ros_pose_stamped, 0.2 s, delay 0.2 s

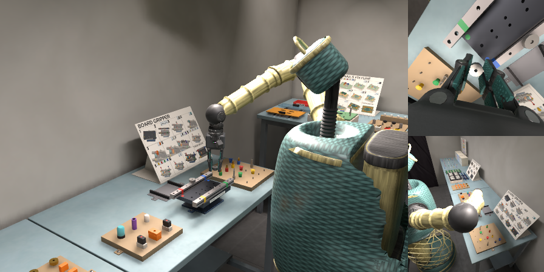R 569 -196 109, 0 0 -100, 88 48 0, 25. Base. Camera -265 1153 783, 52 -79 -32, -83 -55 0
pose: {position: {x: 0.5688, y: -0.1964, z: 0.1089}, orientation: {x: 0.510, y: 0.860, z: 0.000, w: 0.002}}
gripper: {position: 0.0249}
base: {forward: 0.0000, left: 0.0000, turn_left: 0.000}

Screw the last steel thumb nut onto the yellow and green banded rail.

pose: {position: {x: 0.5418, y: -0.1498, z: 0.1151}, orientation: {x: 0.375, y: 0.927, z: -0.001, w: -0.002}}
gripper: {position: 0.0000}
base: {forward: -0.0001, left: 0.0000, turn_left: 0.000}
